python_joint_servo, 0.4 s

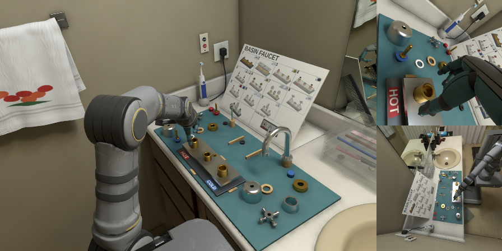R joints 59 12 13 110 -7 17 4, 404 -347 85, 5 -6 -100, 70 -71 8, 46, tips 12 1 106, 16 81 106, 4 38 80. Torso joints 450. Base. Camera -302 -14 630, 77 -35 -54, -47 -87 -11
arm.servo_j([1.026, 0.212, 0.227, 1.921, -0.120, 0.294, 0.070])
arm.gripper.move(0.046)
arm.move_thumb(0.012, 0.001, 0.106)
arm.move_index(0.016, 0.081, 0.106)
arm.move_middle(0.004, 0.038, 0.080)
torso.move(0.450)
base.move(0.000, 0.000, 0.000)

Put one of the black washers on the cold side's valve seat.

arm.gripper.move(0.061)
arm.move_thumb(0.013, -0.011, 0.103)
arm.move_index(0.013, 0.089, 0.104)
arm.move_middle(0.005, 0.036, 0.063)
base.move(0.000, 0.000, 0.001)
